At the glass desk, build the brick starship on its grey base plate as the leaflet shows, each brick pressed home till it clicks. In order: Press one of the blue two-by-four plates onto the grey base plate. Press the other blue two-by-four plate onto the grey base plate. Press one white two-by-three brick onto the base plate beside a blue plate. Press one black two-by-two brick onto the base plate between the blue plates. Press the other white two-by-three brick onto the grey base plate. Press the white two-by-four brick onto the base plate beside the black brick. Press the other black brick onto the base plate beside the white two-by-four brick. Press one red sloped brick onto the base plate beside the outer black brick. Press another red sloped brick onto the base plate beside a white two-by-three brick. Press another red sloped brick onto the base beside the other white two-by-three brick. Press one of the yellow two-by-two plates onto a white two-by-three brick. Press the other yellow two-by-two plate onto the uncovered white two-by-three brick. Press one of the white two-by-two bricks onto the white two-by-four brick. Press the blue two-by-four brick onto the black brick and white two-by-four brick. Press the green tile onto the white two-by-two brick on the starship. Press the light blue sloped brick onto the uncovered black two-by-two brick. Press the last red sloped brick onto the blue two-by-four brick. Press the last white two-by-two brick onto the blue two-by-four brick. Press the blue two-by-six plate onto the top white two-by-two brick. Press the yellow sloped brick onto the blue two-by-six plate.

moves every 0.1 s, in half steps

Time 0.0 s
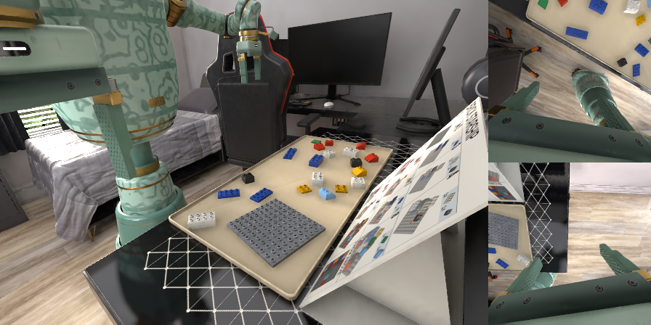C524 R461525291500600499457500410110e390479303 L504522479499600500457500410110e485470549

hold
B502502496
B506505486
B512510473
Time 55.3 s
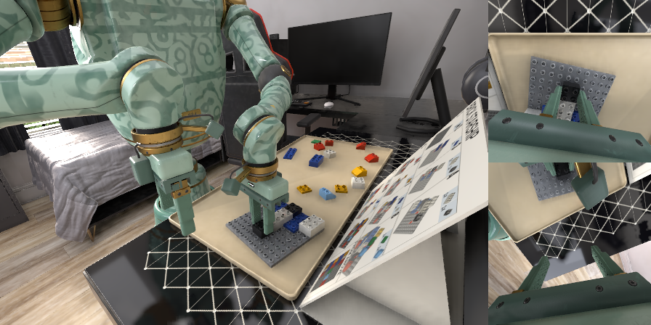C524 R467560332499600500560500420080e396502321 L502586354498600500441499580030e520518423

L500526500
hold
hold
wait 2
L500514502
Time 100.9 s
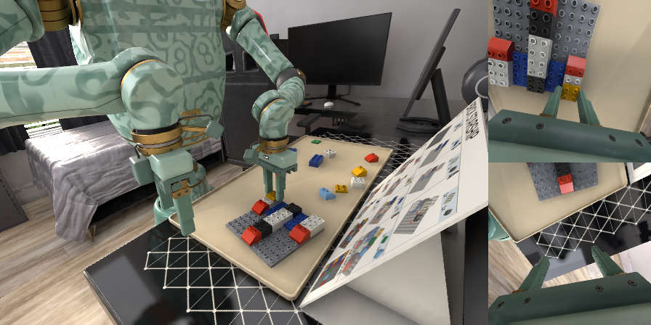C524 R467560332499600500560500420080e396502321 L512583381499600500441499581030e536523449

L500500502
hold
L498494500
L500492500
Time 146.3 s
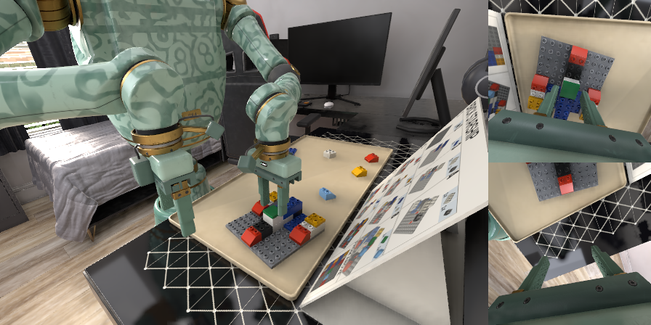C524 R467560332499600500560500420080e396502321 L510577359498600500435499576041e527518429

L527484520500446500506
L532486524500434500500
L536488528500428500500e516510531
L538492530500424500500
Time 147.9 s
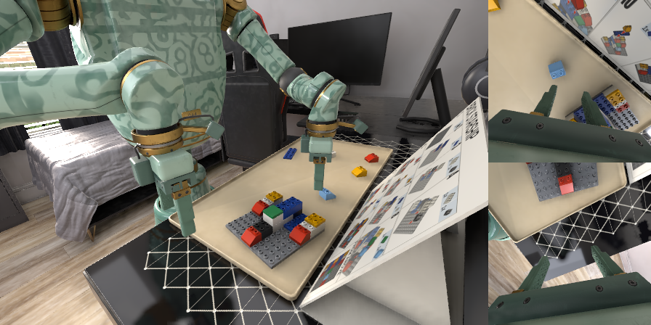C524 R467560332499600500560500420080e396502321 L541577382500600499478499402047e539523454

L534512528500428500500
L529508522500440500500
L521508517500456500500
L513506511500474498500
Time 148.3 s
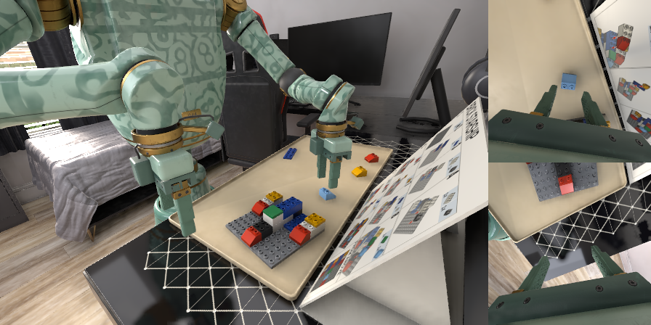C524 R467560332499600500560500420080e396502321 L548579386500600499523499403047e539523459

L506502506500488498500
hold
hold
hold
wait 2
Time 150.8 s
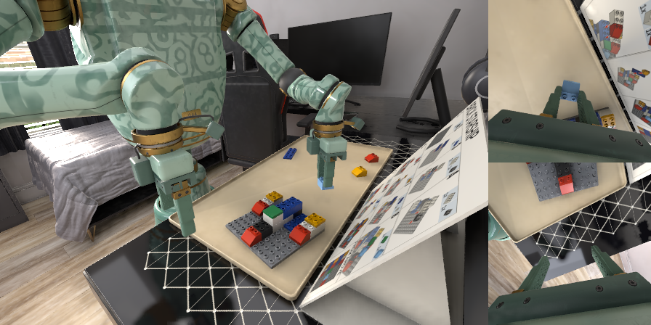C524 R467560332499600500560500420080e396502321 L545577384501600499503499400030e539523457

L458468469500572502500
L456474467500576500500e492496466
L454478467500578500500e488498465
L454480467500578500500
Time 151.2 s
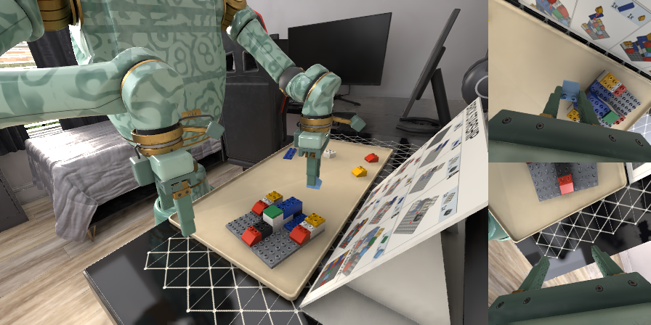C524 R467560332499600500560500420080e396502321 L535572377500600499447498415030e538522451

L456484467500576500500
L456490467500576500500
L454492469500578500500
L454494469500578500500
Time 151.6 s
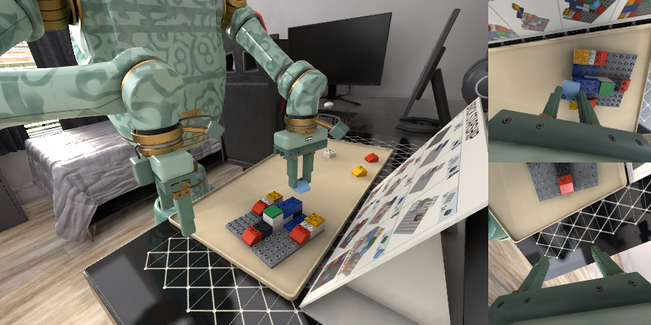C524 R467560332499600500560500420080e396502321 L525570370499600499409499459030e535520443

L454496469500578500500
L456500467500578500500
L456502467498578500500
L454504469500578500500
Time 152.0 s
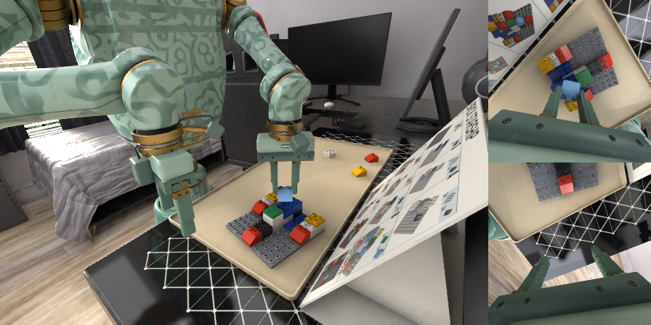C524 R467560332499600500560500420080e396502321 L515570362498600499401499517030e531519435

L456506469500578500500
L456510467498576500500
L458512469498574500500
L464512474500564500500
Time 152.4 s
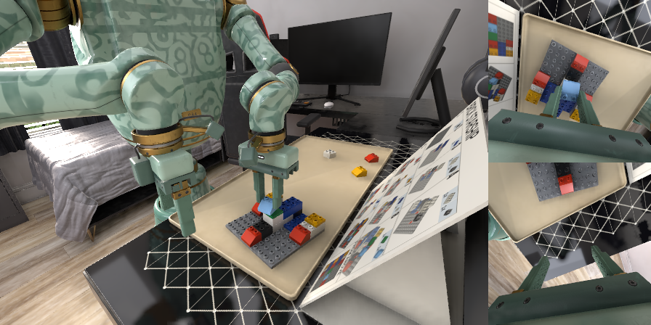C524 R467560332499600500560500420080e396502321 L506572356498600500426499567030e525517427

L473510482500550500500
L483506489498530500500
L492504495498514500500
hold
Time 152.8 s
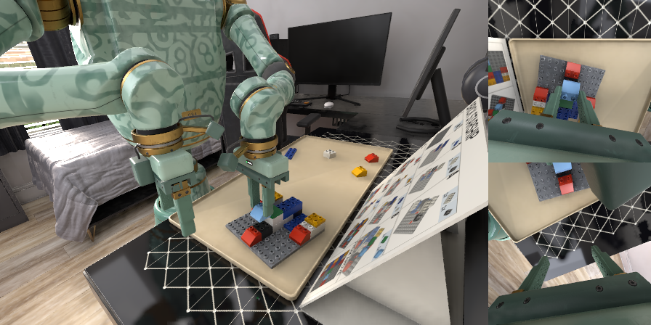C524 R467560332499600500560500420080e396502321 L503574353498600499441499581030e522516423

hold
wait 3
L500510502
L500520502
L500524502
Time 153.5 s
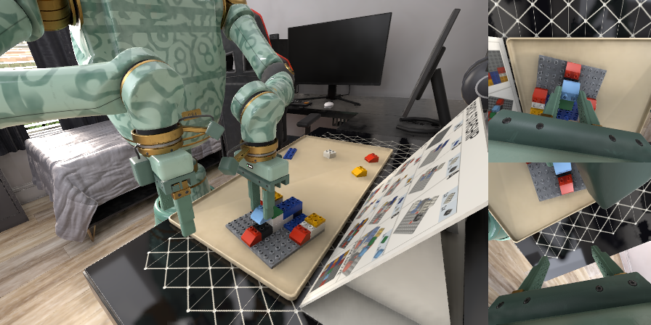C524 R467560332499600500560500420080e396502321 L503576353498600499440499580030e521517424

L500522500
L500516500
L500510500
L504506502
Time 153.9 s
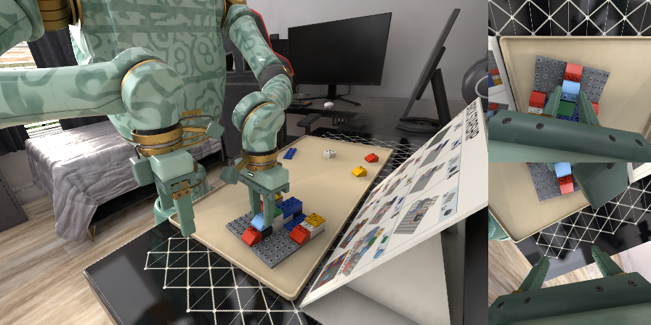C524 R467560332499600500560500420080e396502321 L503580353498600499440499580030e520518424

L506502504
L504502506
L500502506
L498502500
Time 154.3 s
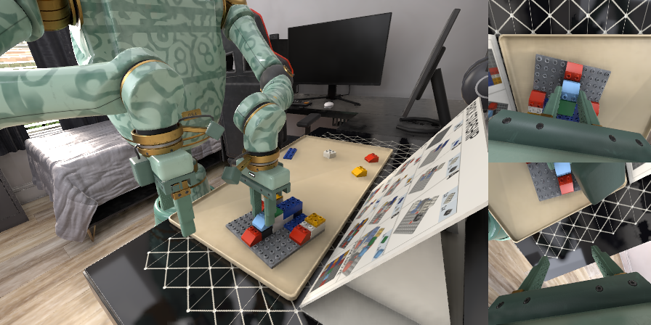C524 R467560332499600500560500420080e396502321 L503580354498600499440500580030e521518425

L500502498
L500510498
L500520500
L498522500
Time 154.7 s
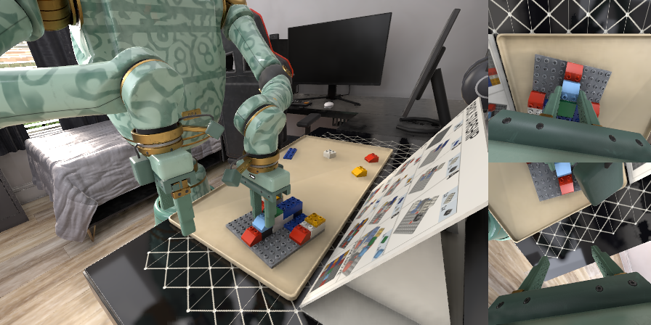C524 R467560332499600500560500420080e396502321 L503581354498600500441499580030e520518424

L498526500
L498528500
hold
hold
L498516500
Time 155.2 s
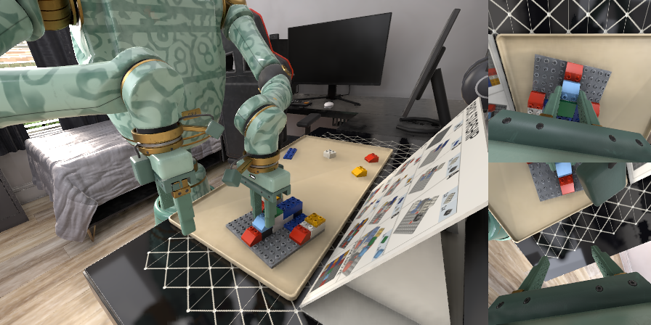C524 R467560333499600500560500420080e396502321 L503581354497600500441499581030e520518423

L498504500500498498511
L498500500
L500496498498500500500
hold
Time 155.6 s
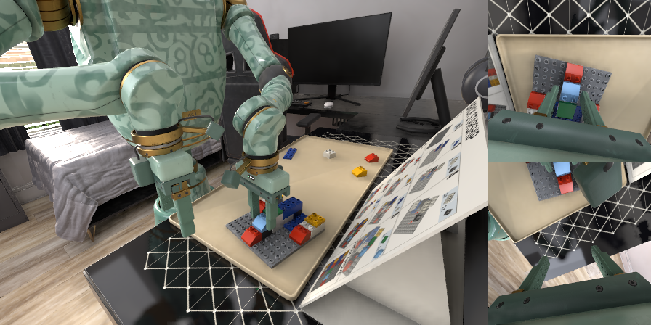C524 R467560332499600500560500420080e396502321 L503581353498600500440499580041e520518424

L500494502
L504480506
L511468509500502500500
L527468522500504498500
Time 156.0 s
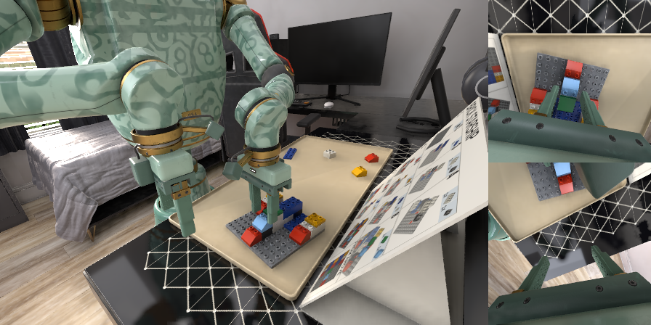C524 R467560332499600500560500420080e396502321 L504578355498600499441499581041e522518425

L542476537500508500506
L559484552500510500500
L574488561500512500500
L580492567500514500500e553504571
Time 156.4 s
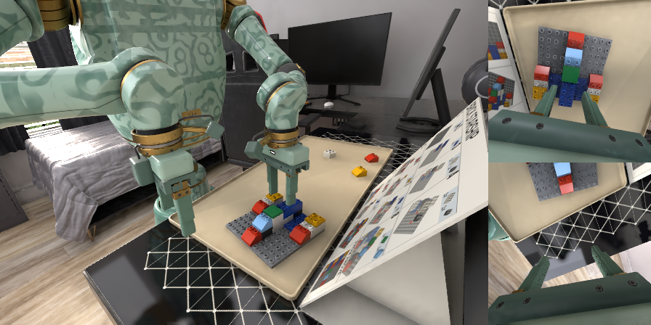C524 R467560332499600500560500420080e396502321 L517573365498600499447500585047e533518436

L583496571502514500500e547502573
L583500571502514500500
L583502571502514500500
L583504571500514500500
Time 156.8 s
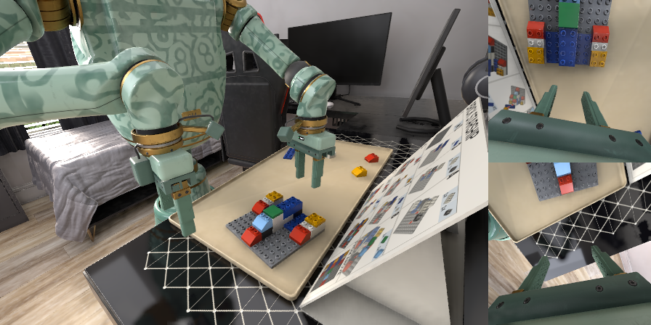C524 R467560332499600500560500420080e396502321 L535573380498600499456500590047e543518452

L583504571500514500500
L583506571502514500500
L583506569500512500500
L583508569500512500500
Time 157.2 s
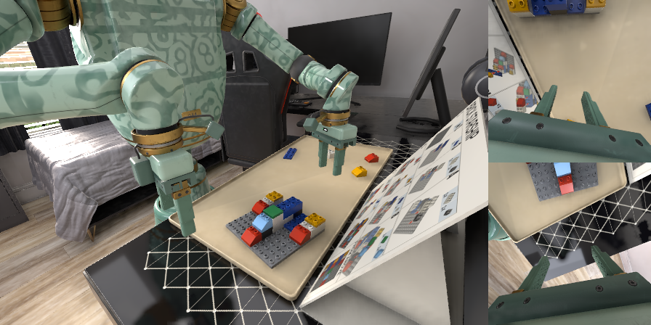C524 R467560332499600500560500420080e396502321 L553574395498600499466500594047e550514468

L581508571500514500500
L583508571500514498500
L583508571500514498500
L583508571502514500500
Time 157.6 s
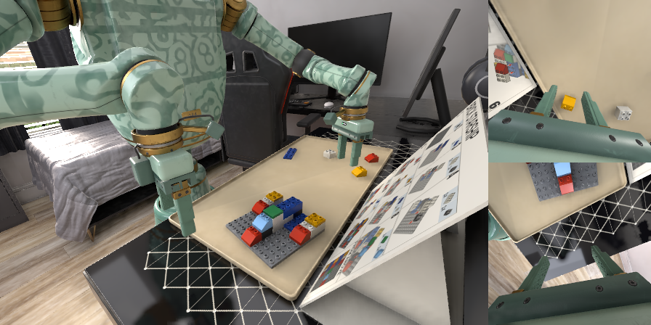C524 R467560332499600500560500420080e396502321 L572576411499600499476501597047e553509480

L583508571502514500500
L583508571500514500500
L581506569500514498500
L576506567500514498500
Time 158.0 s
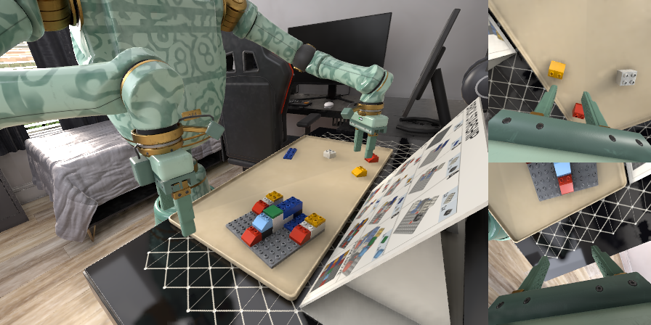C524 R467560332499600500560500420080e396502321 L590578426499600500486500599047e554506486

L570506562500512498500
L557504548500510500500
L540504534500508500500
L521502519
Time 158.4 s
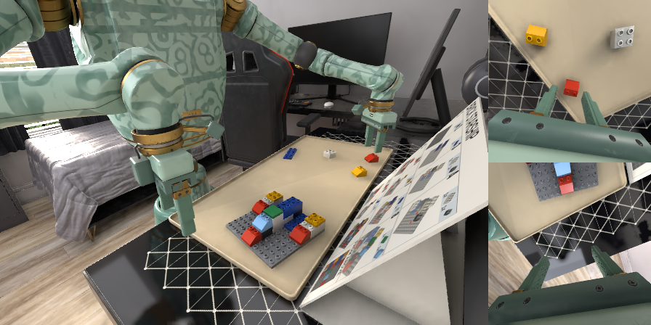C524 R467560332499600500560500420080e396502321 L603580436498600499494501600047e555504486

L508500507
hold
L500500500
hold
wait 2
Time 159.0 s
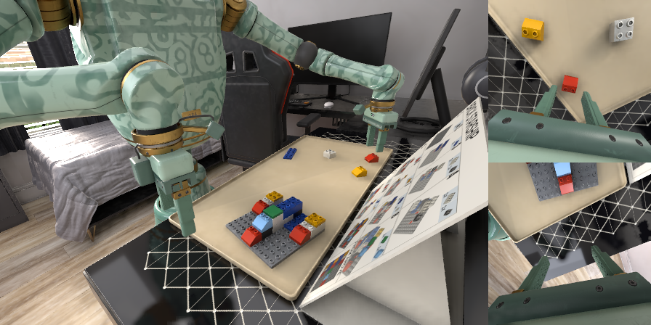C524 R467560332499600500560500420080e396502321 L604580437499600499494500600047e555504486

L498512500
L500526500
L500532500
L500530502
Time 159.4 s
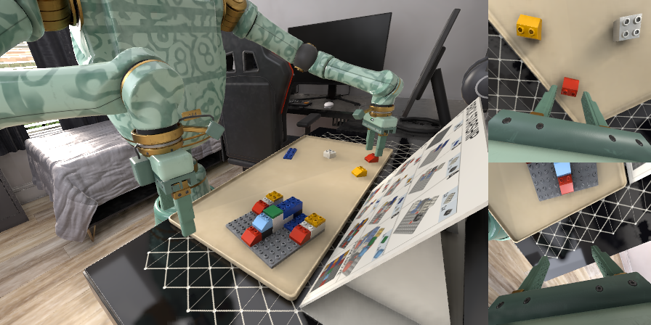C524 R467560332499600500560500420080e396502321 L604584437499600500494500600047e554506484

L500522502
L500512502500500498460
L498504498500500498460
L498500500500500500465
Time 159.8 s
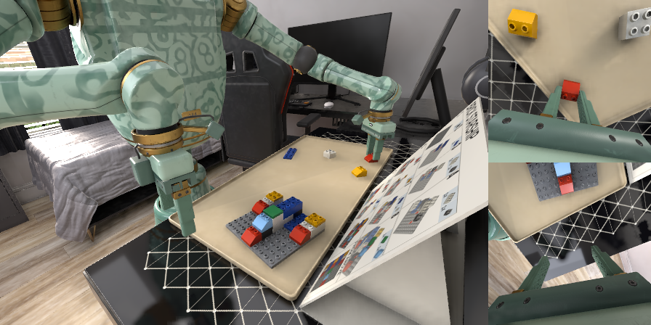C524 R467560332499600500560500420080e396502321 L604588438499600499494500600030e554507483

L498500500
hold
hold
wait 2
L498480498
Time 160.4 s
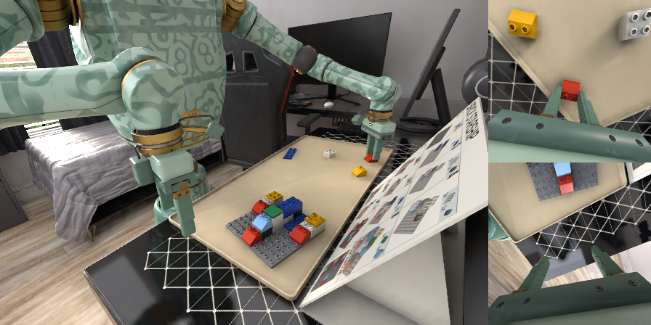C524 R467560332499600500560500420080e396502321 L604587437499600500494500600030e554507483

L494462496
L485454487500498500500
L470456476500494500500
L453462459500490500500
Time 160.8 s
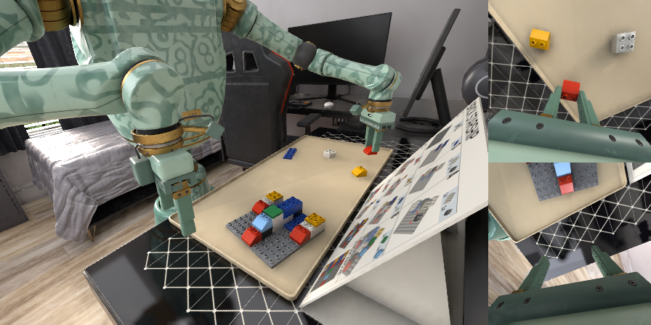C524 R467560332499600500560500420080e396502321 L599578434500600500491500600030e555504487

L436470446500488502500
L426476437500486502500
L419480431500484500500
L417484429500484500500
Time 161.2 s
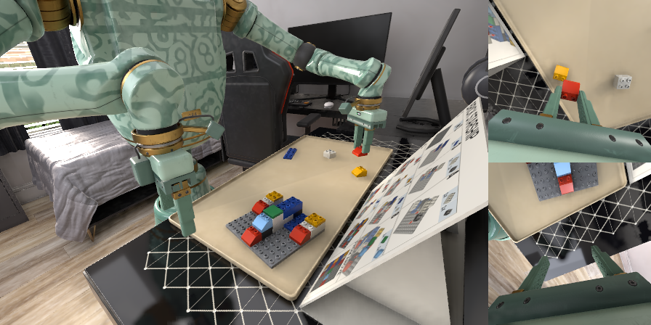C524 R467560332499600500560500420080e396502321 L583573419500600500480500598030e555505486

L415488429500484502500
L417490429500484502500
L417492429500484500500e487526451
L417494429500484500500
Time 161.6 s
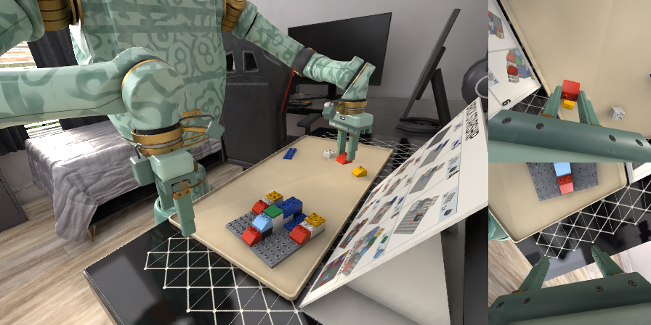C524 R467560332499600500560500420080e396502321 L564571404499600500469500595030e553509477

L417496429500484502500
L417498429498484502500
L417500431498484500500
L417498431500484500500
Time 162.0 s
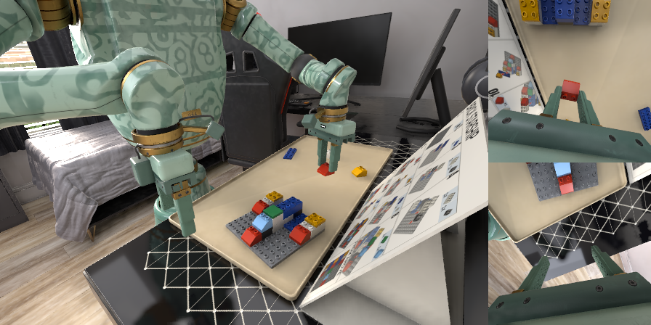C524 R467560332499600500560500420080e396502321 L546571389499600499457500590030e549514463

L415500429500484500500
L417502429500486500500
L417502431500486500500
L422502435498484500500
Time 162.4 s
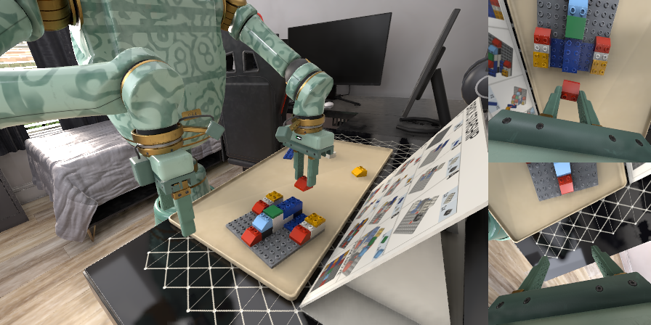C524 R467560332499600500560500420080e396502321 L528571373499600500447499585030e542516447

L428504440498486500500
L443506452500490500500
L458504465500492500500
L477502479
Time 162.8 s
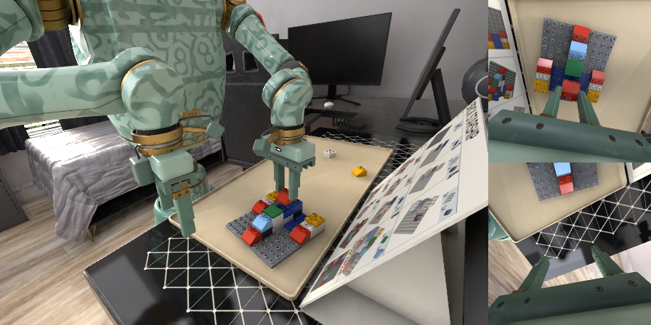C524 R467560332499600500560500420080e396502321 L517572364499600500441499581030e534517435

L490500493498498500500
hold
hold
hold
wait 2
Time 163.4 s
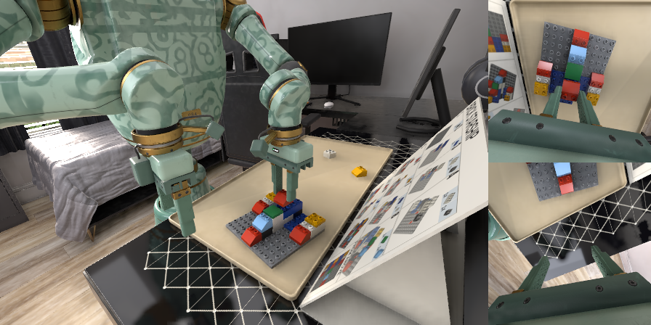C524 R467560332499600500560500420080e396502321 L516573363499600500440500580030e533517434

L500508502
L502514502
L502512502
L500508500
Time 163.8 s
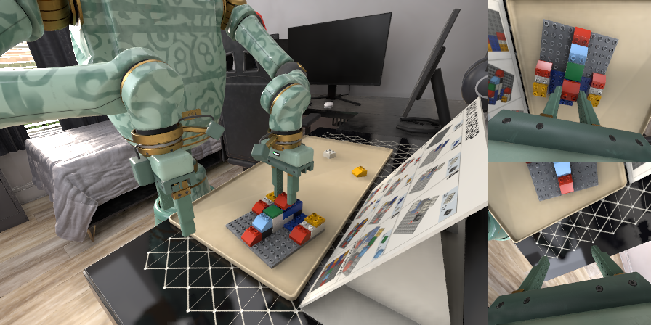C524 R467560332499600500560500420080e396502321 L516575364499600500440499580030e533518434

L496506500
L492502499
L496502496
L500500496
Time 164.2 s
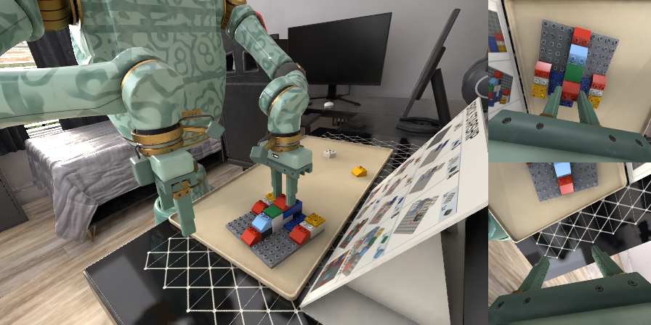C524 R467560332499600500560500420080e396502321 L516576363499600500440499580030e532518434

L500500500
L500502504
L500512504
L500520502
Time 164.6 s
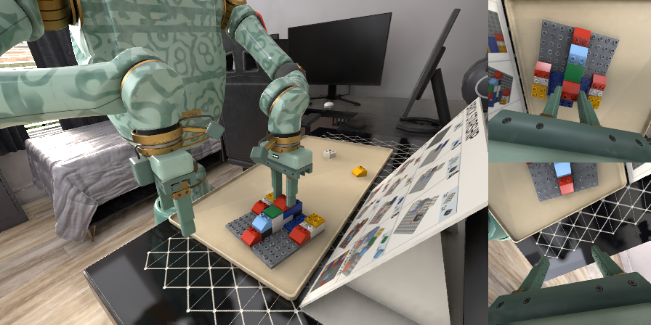C524 R467560332499600500560500420080e396502321 L516576363499600499440500580030e532518434

L500522502
L500528502
hold
hold
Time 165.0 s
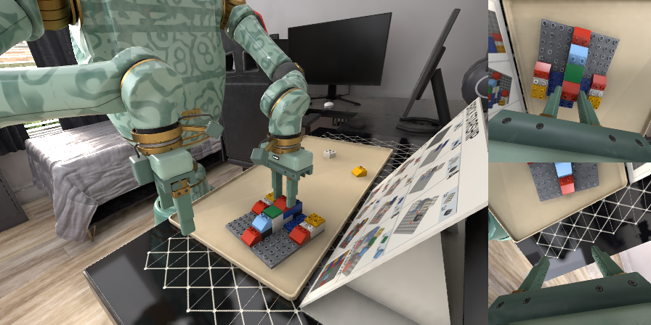C524 R467560332500600500560500420080e396502321 L516576363498600500441499580030e531518433

L500530504
hold
hold
L500516504
L500504502498500498511e497510508
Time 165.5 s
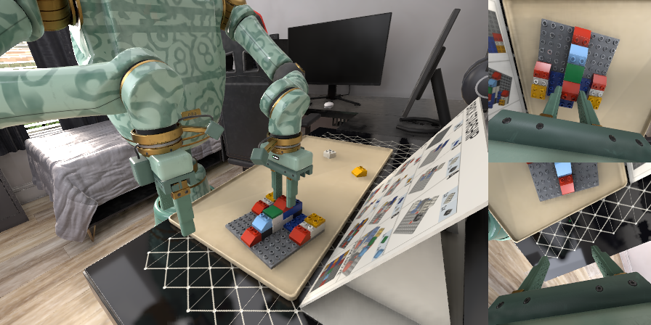C524 R467561332499600500560500420080e396502321 L516576363498600500441499580030e532518434

L500500502
hold
L500496502500500500500
L500494502
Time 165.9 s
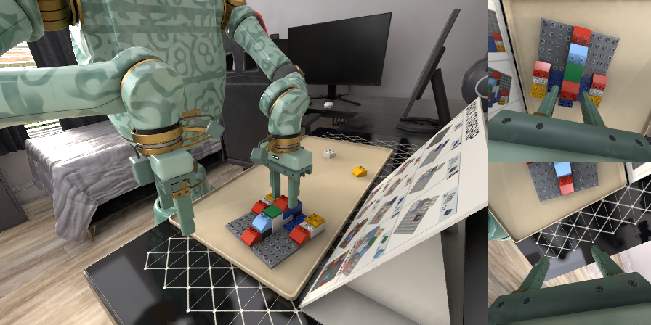C524 R467560332499600500560500420080e396502321 L516576363499600500441499580041e531519434

L502482504
L507472512
L516470529
L527476544500502500506
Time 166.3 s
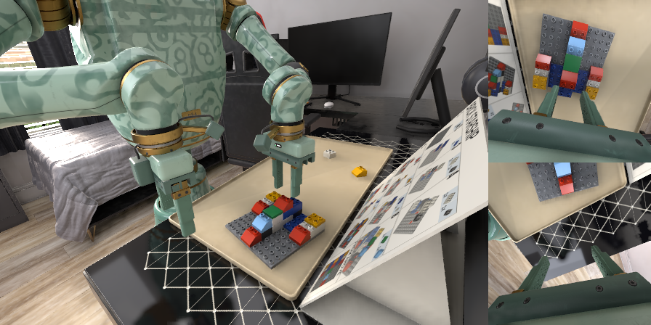C524 R467560332499600500560500420080e396502321 L519571368499600500441500581045e535518437

L540484564500504500500
L549490579500506500500
L554496587500506500500
L556502591502506502500
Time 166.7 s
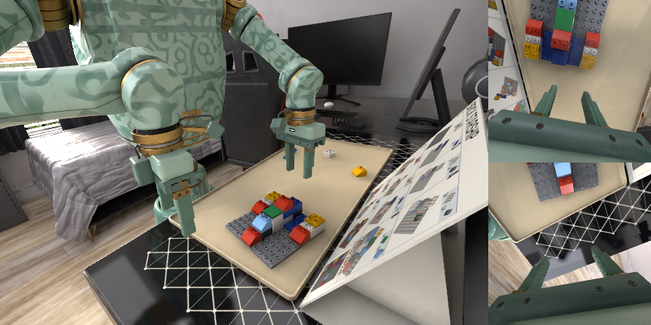C524 R467560332499600500560500420080e396502321 L529569385499600499444500583047e544517453

L556508595502506502500
L556510593502506500500e520490597
L558510595500506500500
L558512593500506500500
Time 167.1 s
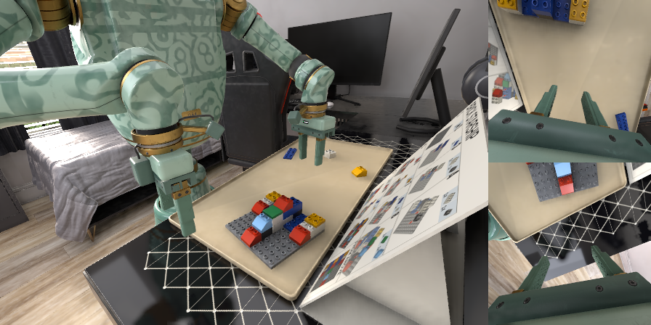C524 R467560332499600500560500420080e396502321 L542571405499600499448500586047e549514475

L558514593502506500500
L556516593502506500500
L556516593500504500500
L556516595500504500500
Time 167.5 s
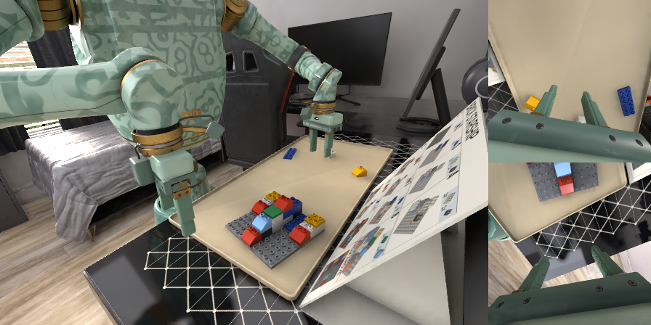C524 R467560332499600500560500420080e396502321 L555574425499600499452500587047e551507494

L558516595500506500500
L556514591500506500500
L551512585500506500500
L545512575
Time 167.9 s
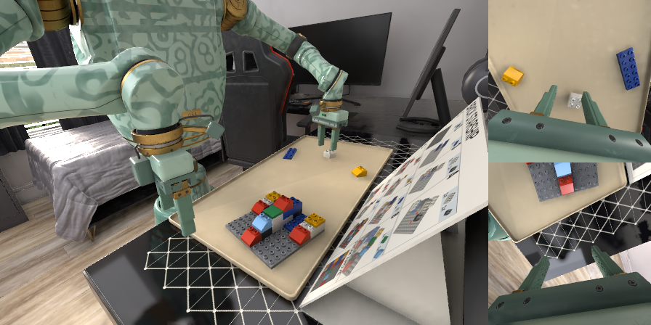C524 R467560332499600500560500420080e396502321 L567578444499600499455500590047e551496508

L536510560502504500500
L527508542
L515506523
L505502510
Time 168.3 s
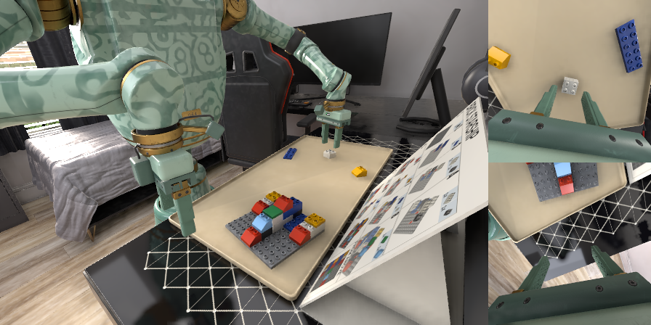C524 R467560332499600500560500420080e396502321 L572579452498600500457499590047e550491512

L500500504
hold
hold
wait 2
L500512500
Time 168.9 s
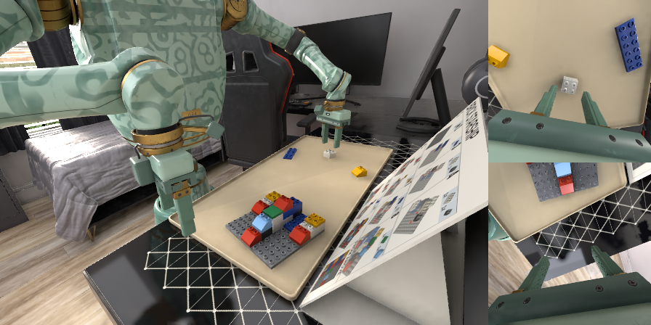C524 R467560332499600500560500420080e396502321 L572580452499600500457499590047e550491512

L500526500
L500532500
L500530500
L498522502500502498500
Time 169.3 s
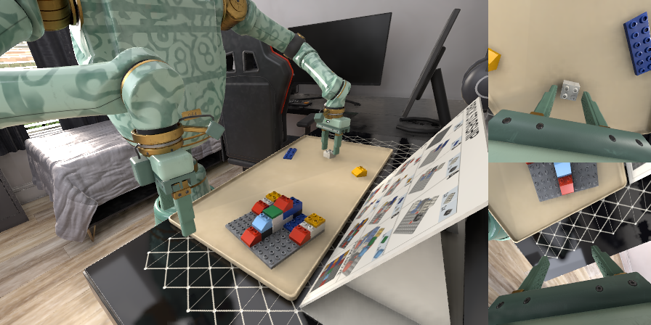C524 R467560332499600500560500420080e396502321 L572586452499600500457499590047e549495511

L498512502500502498460
L498504500498500500460
L500500498498500500460
L500500498500500500490
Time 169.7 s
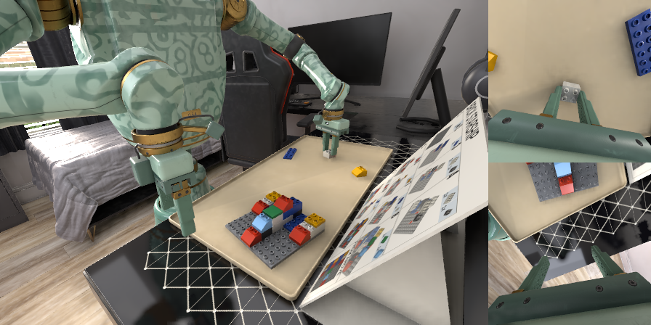C524 R467560332499600500560500420080e396502321 L571587452499600499457500590030e549496511

L500500498500500500490
L498500500500500500490
hold
hold
hold
